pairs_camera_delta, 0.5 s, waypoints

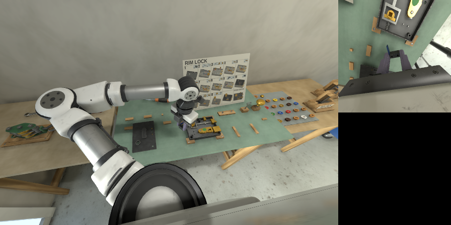R 62 64 549, 0 64 77, 70 55 -46, 27. Base. Head -10 50. Camera 549, 0 -64 -77

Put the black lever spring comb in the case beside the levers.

position x=+71 y=+11 z=+20 rotation rx=+0.1 ry=+21.3 rz=+25.1 grip=-27 | head pan=-0.1 tilt=+0.0
